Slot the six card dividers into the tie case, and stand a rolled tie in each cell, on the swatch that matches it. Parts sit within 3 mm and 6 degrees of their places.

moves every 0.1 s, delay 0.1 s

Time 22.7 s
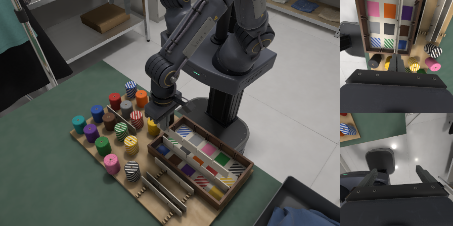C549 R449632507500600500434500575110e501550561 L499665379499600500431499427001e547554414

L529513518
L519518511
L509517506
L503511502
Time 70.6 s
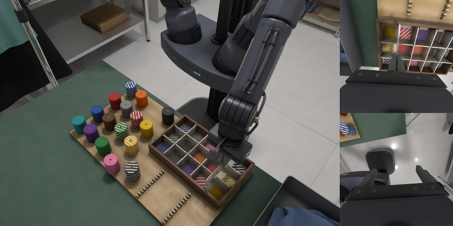C549 R449632507500600500434500575110e501550561 L538672347500600501428500570001e569561396

hold
hold
hold
L500499500
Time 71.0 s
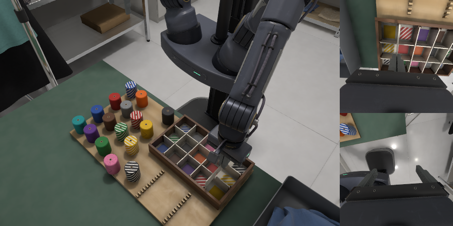C549 R449632507500600500434500575110e501550561 L538673347500600501428500570001e569561395

hold
hold
hold
L500499501499501500500
L500501500
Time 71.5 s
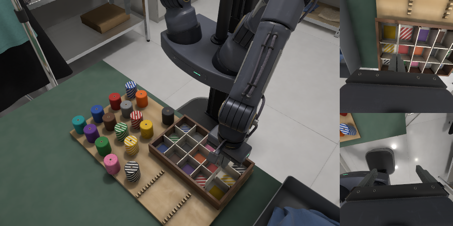C549 R449632507500600500434500575110e501550561 L538673347500600500429500570001e569561395

L500504500
L500507500
L501508501
L501507501
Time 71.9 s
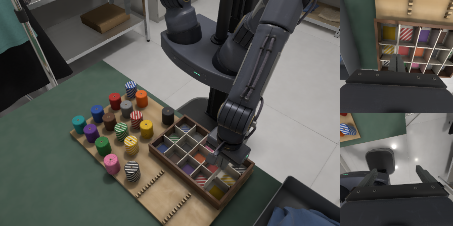C549 R449632507500600500434500575110e501550561 L538676347500600500429500570001e568562394

hold
hold
L501499501
hold
L500500501
